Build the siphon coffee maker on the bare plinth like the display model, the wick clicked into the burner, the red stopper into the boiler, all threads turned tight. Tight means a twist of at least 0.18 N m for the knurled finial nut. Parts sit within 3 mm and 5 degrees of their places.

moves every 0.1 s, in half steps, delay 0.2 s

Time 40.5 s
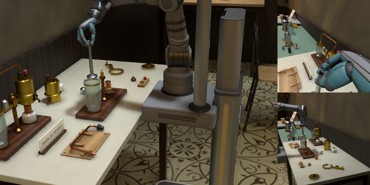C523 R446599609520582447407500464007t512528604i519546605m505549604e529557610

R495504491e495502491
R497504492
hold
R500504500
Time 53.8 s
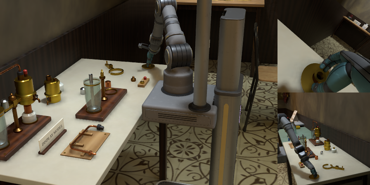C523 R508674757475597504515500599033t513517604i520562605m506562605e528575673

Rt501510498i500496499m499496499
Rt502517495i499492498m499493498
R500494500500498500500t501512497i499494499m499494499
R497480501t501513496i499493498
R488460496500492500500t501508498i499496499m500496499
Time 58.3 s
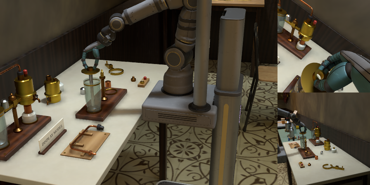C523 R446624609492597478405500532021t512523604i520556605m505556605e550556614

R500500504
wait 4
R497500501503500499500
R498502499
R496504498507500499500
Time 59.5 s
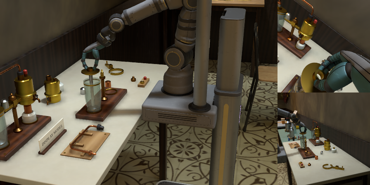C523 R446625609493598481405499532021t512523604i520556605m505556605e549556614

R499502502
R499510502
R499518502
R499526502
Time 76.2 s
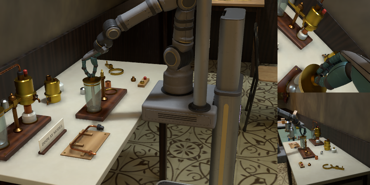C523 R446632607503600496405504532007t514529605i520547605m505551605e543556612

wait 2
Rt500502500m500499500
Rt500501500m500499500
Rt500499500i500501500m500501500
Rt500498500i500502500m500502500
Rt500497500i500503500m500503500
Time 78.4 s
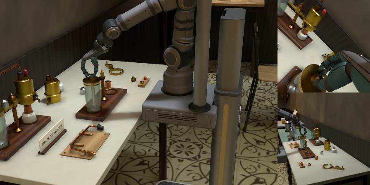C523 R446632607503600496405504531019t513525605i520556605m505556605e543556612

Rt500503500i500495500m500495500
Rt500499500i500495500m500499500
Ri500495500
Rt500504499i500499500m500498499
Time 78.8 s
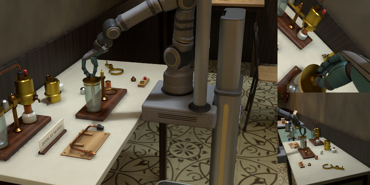C523 R446632607503600496405504532011t513527605i520550605m505551606e543556612

Rt500510497i499498499m500495498
Rt501515495i499496498m500492497
Rt501514495m499491496
hold
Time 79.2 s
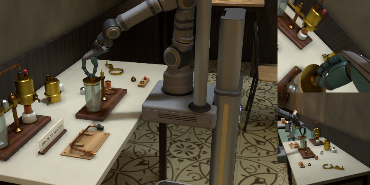C523 R446632607503600496405504532007t513529604i519548605m506551605e543556612

Rm499490496
hold
Rt499511496
hold
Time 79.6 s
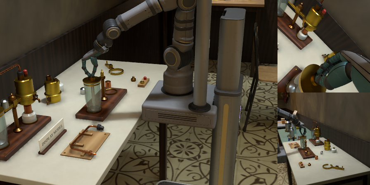C523 R446632607503600496405504532005t514531604i519546604m505551605e543556612

hold
R499498502
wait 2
R499498502504500502500
R499498502507500504500
R499498502507500504500t498511496
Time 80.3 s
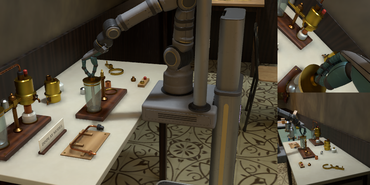C523 R446632607503600496405504532005t514531604i519546604m505551605e543556612

R499498502505500503500
hold
hold
hold
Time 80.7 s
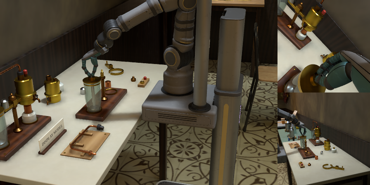C523 R446631607501600500405501532005t514531604i519546604m505551606e544556610

Rt499506498i500499500m500495498
Rt501500500i500501500m500499500
Rt500499500m500501500
Rt500498500i500502500m500502500
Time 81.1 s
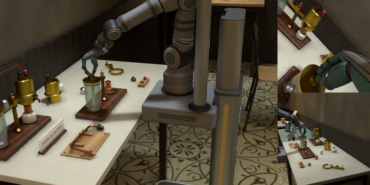C523 R446631607501600500405501532006t514530604i520546604m505552606e544556610

Rt499498500i500502500
Rt500498500i500503500m500503500
Rt499494500i500507500m500505499
Rt499494500i500508501
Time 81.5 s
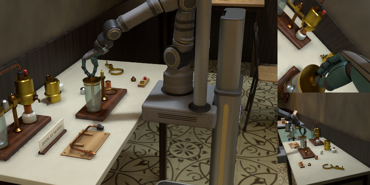C523 R446631607501600500405501532011t514528604i519549604m505554606e544556610

hold
hold
Ri500502500
Rt500499500m501500500
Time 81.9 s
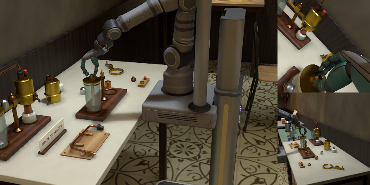C523 R446631607501600500405501532023t513522604i519557605m505558605e544556610

R499500502498500499500
R499502502497500496500
R499502502494500495500
R501504503495500493500
R501504503495500493500
hold
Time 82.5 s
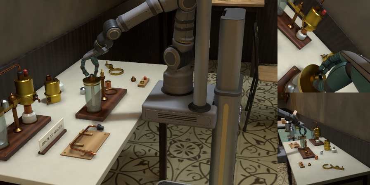C523 R446632607502600499405502532024t513522604i520557605m506558605e543556611

hold
hold
hold
R499486502t500493500i500507500m500506500
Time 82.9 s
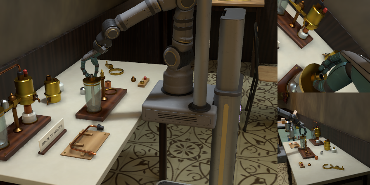C523 R446632607505600497405506531024t513521604i520557605m506558605e542555612

R498472504t500487500i500512500m500512500
R495462511496504503500t500483500i500517500m500516500
R489462522491510505500t500481500i500518500m500518500
R477476551483518507500t500483500i500516500m500516500
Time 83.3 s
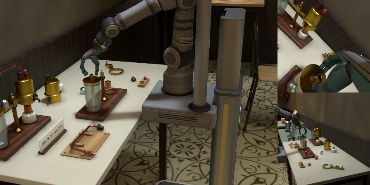C523 R446629608505600496405506532045t513511604i520568605m506568605e543555612

R462488582477524511500
R449504608473528514500
R441514623474530516500
R439522628476532517500
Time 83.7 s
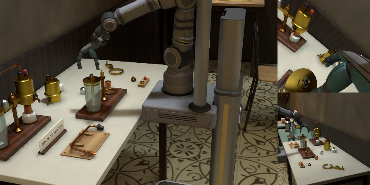C523 R442626615500599487408505540076t513495604i520584605m506583605e543555613

R438528630478530518500
R439534628478530518500
R438538625478528518500
R439542624479528519500
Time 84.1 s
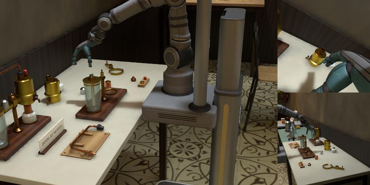C523 R432629634488596475416504554078t513494604i520584605m506584605e534554622

R439544624481528520500
R440548622483528521500
R439552619483528521500
R439560615484528523500
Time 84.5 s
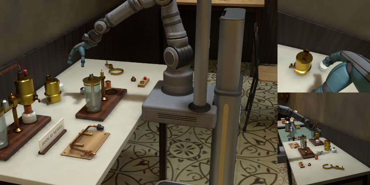C523 R421636656473590466426503567078t513494604i520584605m506584605e522558640

R439566610484528523500
R440574602484528523500
R444578591487528522500
R454578571488524519500
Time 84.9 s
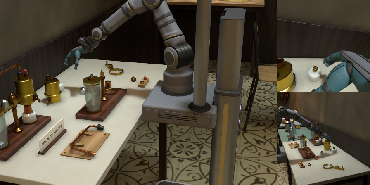C523 R410646673457583463437502577078t513494604i520584605m506584605e512566653

R465572548492520516500
R476558526494514513500
R484544510497510510500
R492526503
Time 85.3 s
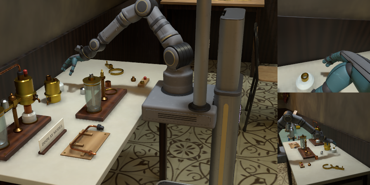C523 R403658683446576464446501584078t513494604i520584605m506584605e505576661

R496512500
hold
hold
hold
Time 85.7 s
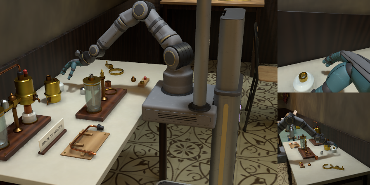C523 R402661684443574465448500585078t513494604i520584605m506584605e503578662

hold
hold
R501498498
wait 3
R491512496
R481524488
R468542480
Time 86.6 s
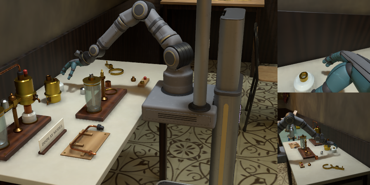C523 R402661683443574465448500585078t513494604i520584605m506584605e502578662

R461548474
R465548476
R470542480
R475534483500498500500
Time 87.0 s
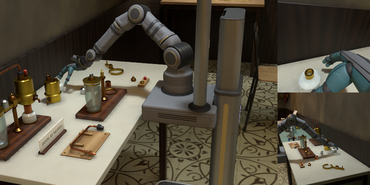C523 R398667680443574465448500585078t513494604i520584605m506584605e498582661

R479526488
R485518490
hold
hold
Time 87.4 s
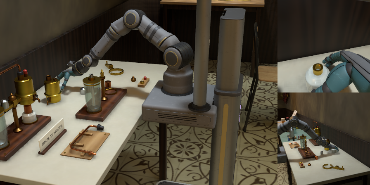C523 R393673677443574465447500585078t513494604i520584605m506584605e493587659

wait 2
Rt500507500i500493500m499494500
Rt500512500i500488500m499489500
Rt500513500i500487500m500488500
Rt500512500i500489500m500488500
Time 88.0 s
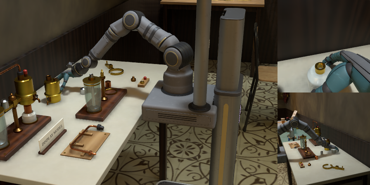C523 R393673677443574465447500585075t513495604i520583605m506583605e492588659

Rt500504500i500498500m500498500
Rt500509500i500495500m500496500
Rt501516499i500492500m500494499
Rt501519498i500490500m500492499
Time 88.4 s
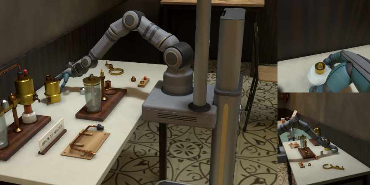C523 R393673677443574465447500585050t513508605i520571605m505571605e492588659

R502492501t501519497i499490499m500491498
R504480500500498500500i499489499
R517464497500492500500
R538450492500484500500
R566442484498476499500
R595438475500470500500
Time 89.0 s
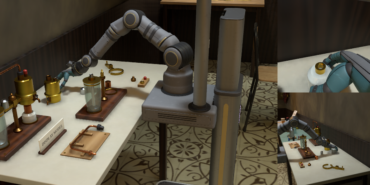C523 R393671677444575464446500584048t513509604i520570605m505571605e493587659

R616442468500466500500
R628448463501464498500
R634456459501462498500
R637462458501462498500
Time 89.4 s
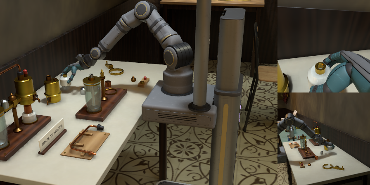C523 R409662673450575456434500575048t513509604i520570605m505571605e513577669

R641472458500462500500
R641478458500462500500
R640488460500462500500
R638500461500460500500e670586526
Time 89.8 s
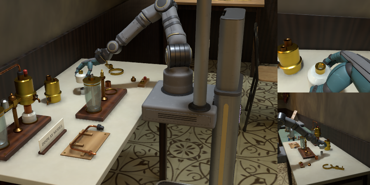C523 R428657667460576448422500562048t513509604i520570605m505571605e531576675

R625516464502462501500e651600519
R605532469502464501500
R574540476502472501500t503518498
R544544484500480500500
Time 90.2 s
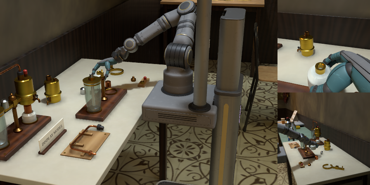C523 R452657660472576441410500543048t513509604i520570605m505571605e562591680

R521536493498488499500
hold
hold
R500502500
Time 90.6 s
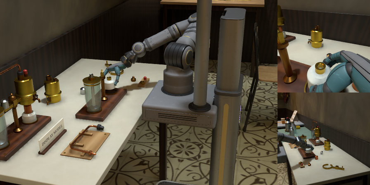C523 R460663657479576439405500533049t514509604i520570605m505570605e568599681

hold
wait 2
R498506499
R499512497501500503500
R499520497
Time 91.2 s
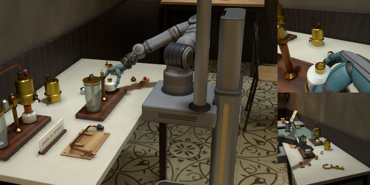C523 R461664657479576438405500532049t514509604i520570605m505570605e568600681

R499522497
R498518499
Rt500519498m500492499
hold
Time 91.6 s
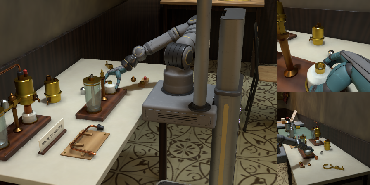C523 R460667656478576439405499532049t514509604i520570605m505570605e567601682

hold
Rt500514498i499492499m500494499
R500502500t500505500i500497500m500498500
Rt500499500i500501500m500501500
R500500500t500499500i500501500m500501500
R498498499t500498500i500502500m500502500
R499496502t500498500i500502500m500502500
R501484507t500494500i500506500m500506500
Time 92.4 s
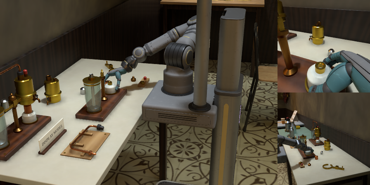C523 R460668657478576439405499532053t514507605i520572605m505572605e567601682

R504474515t499492500i500507500m500507500
R509462522505498498500
R518458531511494496500
R535460546519488494500t499499500
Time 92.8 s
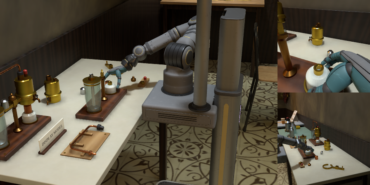C523 R461666658478576439405499532064t514501605i521578605m505578605e568601682

R555466561529484492500
R575474573534480490500
R589482582541478489500
R596488586543476490500e559512453
